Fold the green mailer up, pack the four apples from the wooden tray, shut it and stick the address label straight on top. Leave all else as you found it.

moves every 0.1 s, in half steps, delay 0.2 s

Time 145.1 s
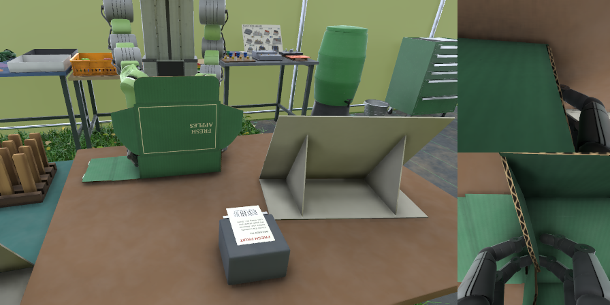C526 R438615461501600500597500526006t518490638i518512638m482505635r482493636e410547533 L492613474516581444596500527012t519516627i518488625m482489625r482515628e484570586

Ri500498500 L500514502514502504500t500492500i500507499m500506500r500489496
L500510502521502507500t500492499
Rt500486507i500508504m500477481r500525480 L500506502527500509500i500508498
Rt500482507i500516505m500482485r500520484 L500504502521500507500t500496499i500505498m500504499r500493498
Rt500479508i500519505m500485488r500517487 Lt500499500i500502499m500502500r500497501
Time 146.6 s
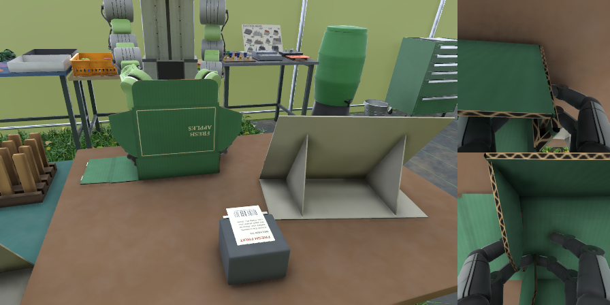C526 R438614461500600499597500525034t519476642i518526642m482506635r482491636e410547533 L492614475510592462596500526016t519516631i518484631m482484631r482515630e485564575

Rt500502500i500493499r500530476
Ri500501502
Li500502500
Rt500499500i500504502m500475480r500528478 Lm500500499
Rt500493502i500511504m500480485r500523484 Lt500498499i500502499r500498499
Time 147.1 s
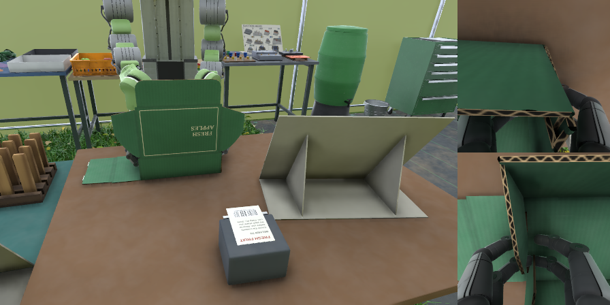C526 R438614461500600500597500525014t519480643i518509638m482505634r482492635e410547533 L492614474511592463596500526017t519517631i518484632m482485631r482516631e485564575

R502502502t500487503i500519505m500485490r500518488
R500508502498498500500t500485504i500520505m500488492r500515491 Lt500497499
R498510504496498499500t500485504i500517503m500489493r500514492
R496510503t500484504i500512502m500490494r500512493 Li500502499
Ri500512502m500491494 Lt499498500
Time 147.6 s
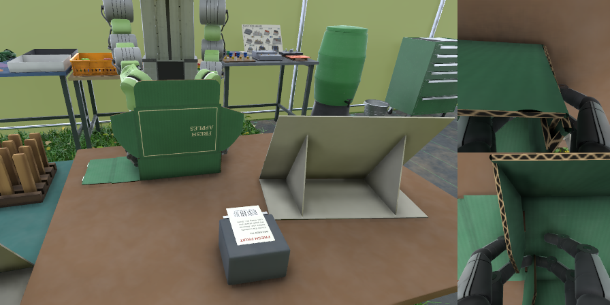C526 R438614461501600499597500525035t519476643i518527643m482506635r482492636e410547533 L492614475510592463596500526015t519515630i518484631m482484630r482515630e485564575

Rt499483503i500511502r500511493 Lr500499500
Ri500508502r500512493 Li500502498m500501500
R494514503t500491503i500497500m500484489r500518487 Lr500501500
R494516503t500500501i500484496m500477482r500526480 Li500503498r500501500
R494518503t500507499i500475493m500472477r500530475 L500498500t501500500i500501499m500500501r500497500
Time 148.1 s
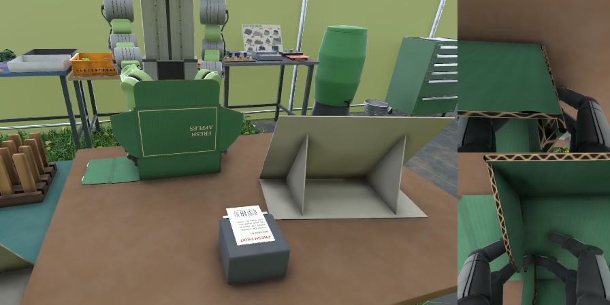C526 R439614460501600499597499525038t519476643i518530643m482506635r482491636e410547533 L492614474510592463596500526014t518514631i518484631m482484631r482515630e485564575

R494520503i500477493r500530475 L503498492500502500500i500501500m500499500r500495500
R497520506t500503500i500488496m500472477 L505498489500504500500
R499520506t500500501i500498500m500473478r500528477 L505500491500504500500t500497498i500505498m500505497r500497498
R501520506 L502500496t500492496i500512494m500512494r500490494
R501522506t500497503i500506504m500476482r500526481 Lt500488493i500518489m500518490r500484489
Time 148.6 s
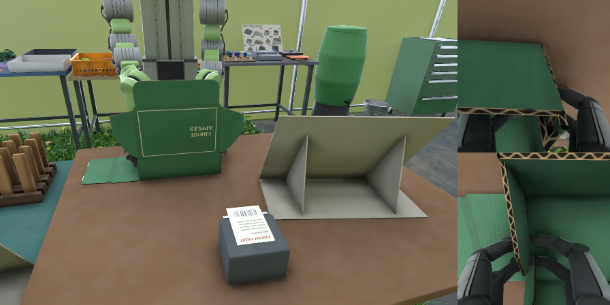C526 R437615460500600498597501526010t519481641i518508636m482506633r482493634e410547533 L493614473510592462597500524015t519515631i518484631m482484631r482513631e485564573

Rt500492505i500513505m500480487r500521486 Li500517490m500516491r500484490
R501522506t500488505i500517506m500484490r500518489 Li500511493
R501524506t499485505i500518504m500486492r500515491 Lr500487492
Rt499484505i500518504m500488493r500513492
Rt499483505i500520504m500490494r500512493
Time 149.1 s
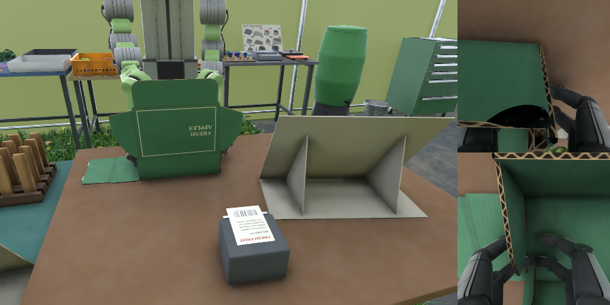C526 R438615460500600498597501525023t519478641i518516640m482506633r482493634e410547533 L493614473510592462597499524005t519511629i518490628m482489629r482510628e485564573

Rt499483505i500518504m500491495r500512494
Rt499482505i500518505m500492496r500511495
Rr500510495 L496500499488498498500t500495497i500508495m500510495r500490494
R493526505t499484505i500515504m500491495r500511494 L496502499474498495500t500496498i500506497m500507496r500492496
Rt499487504i500510503m500488492r500514491 L496504501469500492500t500497499i500504498m500506497r500494497
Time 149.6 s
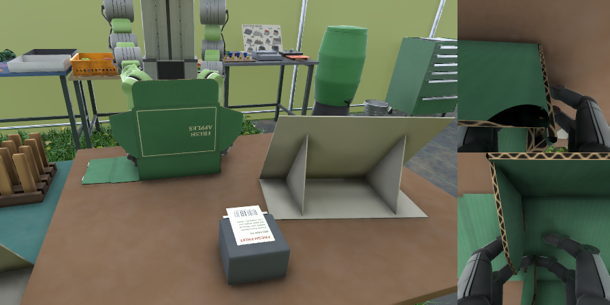C526 R439615460500600499597500525033t519475642i518524641m482506634r482492635e410547532 L493615473510591460597500524005t519511628i518490628m482489629r482510629e485565575

R493524505t499489504i500507503m500487492r500515491 L496504501471500492500t500498499i500503498m500505496
Rt499488504i500507503 L496514503473500493500m500504497r500495496
Rt499486504i500510503m500489493r500513492 L495520505477500493500i500502499r500495497
Rt499484504i500512503m500490494r500512493 L495528507479500493500i500503499r500496497
Rt500483505i500513503m500491495r500511494 L495532507t500498499
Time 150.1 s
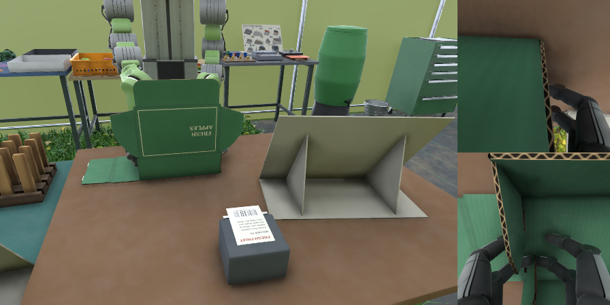C526 R438615460501600499597500525033t519476642i518525641m482506634r482492635e410547532 L493613472513582444597501524006t519512629i518490628m482490629r482511630e485569583

Ri500514504 L495534507485498494500i500502499m500503498
Rt500482505m500492496r500510495
Ri500514504
Ri500515504
Rm500493496r500509495
L497536508483498494500
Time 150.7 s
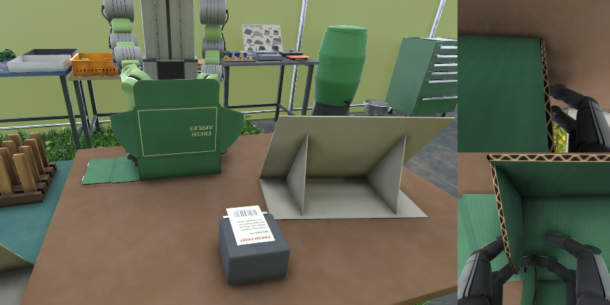C526 R439615460501600499597500525035t519475642i518526641m482506634r482492635e410547532 L493613472513581443597501523006t519512629i518490629m482490629r482511630e485569584

Rt499481505 L497538508481498494500
L499540510
hold
Rt499484504i500509503m500490494r500512493 L499542510
R491528505t500492503i500498501m500483488r500519487
Rt500501501i500486497m500476481r500527480
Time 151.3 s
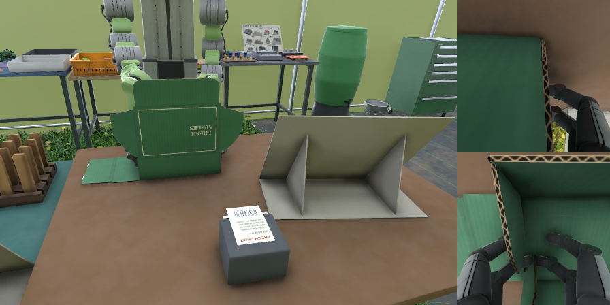C526 R439615460501600499597499525035t519477642i518527642m482506635r482491635e410546532 L493612472513580441597502523006t519512629i518490629m482490629r482512630e485570585

Rt500506500i500479494m500472477r500530475 L499544510485498492500
L497546510483498492500
R497526506i500488496 L497548510483498492500
Rt500501502i500498500r500528477 L498548512
hold
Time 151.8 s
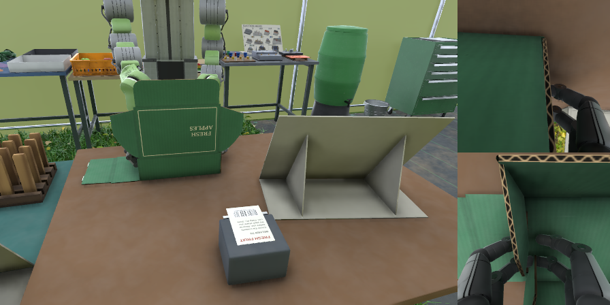C526 R437615460500600498597501526011t519481640i518508636m482506634r482493634e410547532 L493612471512579439597503523006t519513630i518491628m482490628r482512630e485570585

R501528506t500497504i500507504m500476482r500525481
Rt500491505i500514506m500480487r500521486
Rt500486506i500519506m500484491r500516490
R501528506t500483505i500519504m500488492r500513492 L498552512485498490500
Rt500482506i500520505m500489494r500512493 L498554514483498488500
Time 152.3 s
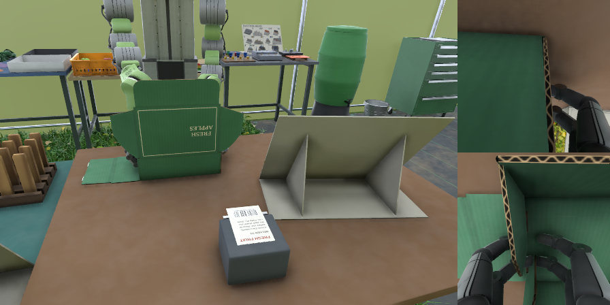C526 R438615460499600498597501526021t519479641i518516640m482506634r482493635e410547532 L493612471512579439597503523006t519513630i518491628m482490628r482512630e485570585

Rt500482505i500519504m500490494r500511493
Ri500518504m500491495r500511494
Rt500483505i500517504m500492495r500510494
Ri500517504
Rt499482505 Lt500496498m500501499r500495497
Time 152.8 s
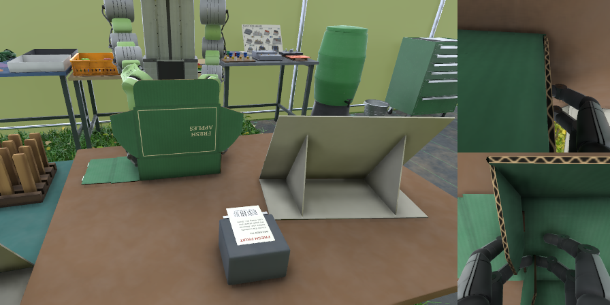C526 R439615460500600498597500525034t519475642i518525641m482506634r482491635e411547532 L493612471511577437597504522007t519514630i518491628m482491628r482513630e485570586

Ri500516504m500493496r500510495 L500550516493496489500t500498499m500501500r500497499
L500540514501496492500t500501500i500499500m500499500r500500501
L500532512505496493500r500501500
Rr500509495 L499524508502496496500t500502500i500498500m500498500r500502500
L499518504504498499500
R493528505 L500512502510498501500
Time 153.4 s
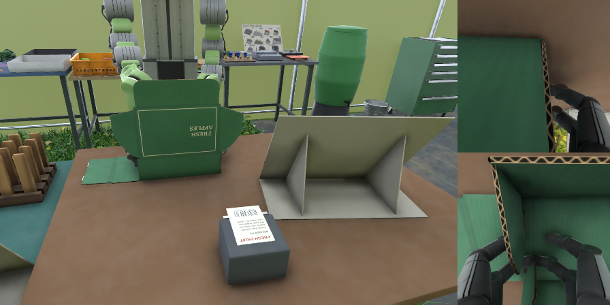C526 R438615460501600499597500525034t519476642i518527641m482506635r482492635e410547532 L493613472512583445597501523009t519515630i518490628m482489628r482514630e485569583

R493526505 L500508500518498502500
L501504496526498503500
L501502496524500503500
hold
Rt500487504i500504502m500487491r500516490 L500500502
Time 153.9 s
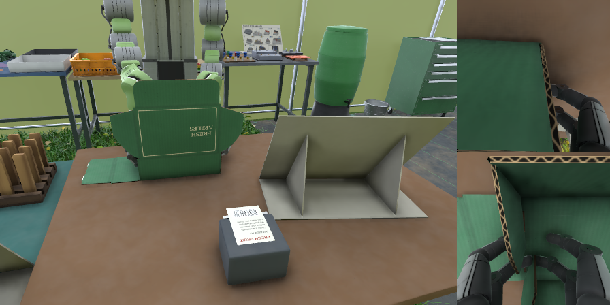C526 R438615460501600499597500525035t519476642i518527642m482506635r482491635e410546532 L493614473510591460597500524011t519516630i518489628m482488628r482515630e485564573

R491526505t500496503i500492500m500479485r500523484 L500500502r500499500
Rt500505500i500480494m500473477r500530476
R493524505t500506500i500478494m500472477r500530475 Li500501499
Ri500482495r500529476 Lm500501499
R499522506t500501501i500495499 Li500502499
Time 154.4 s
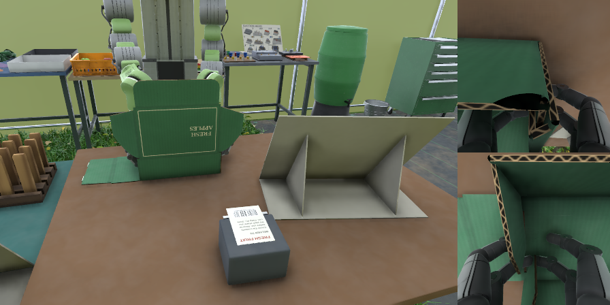C526 R438615460500600499597500525017t519481641i518514638m482506634r482493634e410547532 L493614473510592462597500524012t519516630i518488628m482488629r482514630e485564573

R501522506t500500502i500500501
Rt500496504i500507504m500476482r500525482 L502502500
Rt500490505i500514505m500480487r500520486
R501524506t500486506i500518506m500484490r500517490 Lm500501500
Rt500484505i500518504m500486492r500514491
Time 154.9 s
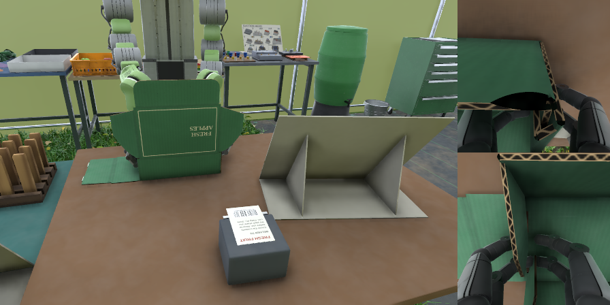C526 R437615460500600498597501526017t519480641i518513640m482506633r482493634e410547533 L493614473510592462597500524011t519516630i518489628m482488628r482514630e485564573

Rt500483506i500518505m500488494r500513493
Rt500482505i500519504m500490494r500511493 L500502498
Rt499482505i500518504m500491495r500511494
Ri500517504
Rt499483505i500516504r500510494 L500502500t500498500i500498502m500498502
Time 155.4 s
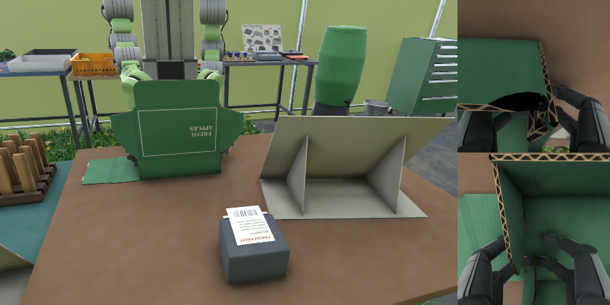C526 R438615460500600498597500525031t519476642i518523641m482506634r482492635e410547532 L493614473510592462597500524011t519516630i518489628m482488628r482514630e485564573

Rm500491495 L500502498t500494500m500497502r500495500
Ri500515504 L503502494500502500500i500497502
Rt499482505i500515504m500492496r500510495 L503502492t500495500
Lt500496501i500499501r500495501
Ri500515504r500509495 L498500498t500501500i500501500m500501500r500499500
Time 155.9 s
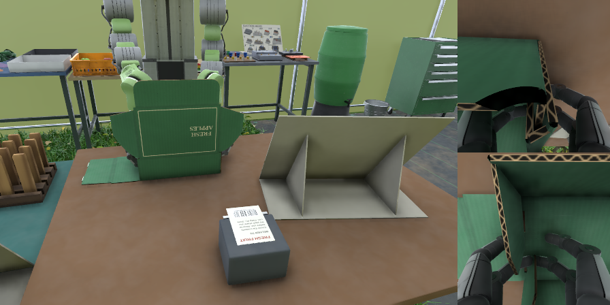C526 R438615460501600499597500525034t519476642i518525641m482506634r482492635e410547532 L494614472509592462597500523009t519511630i518486630m482486630r482511630e486564572

Lt500497497i500508496m500508496r500493495
R493526505m500493496 Lt500493494i500515491m500515492r500487490
Ri500515504 Lt500490493i500517490m500517490r500483488
Rt500481505
Ri500515503
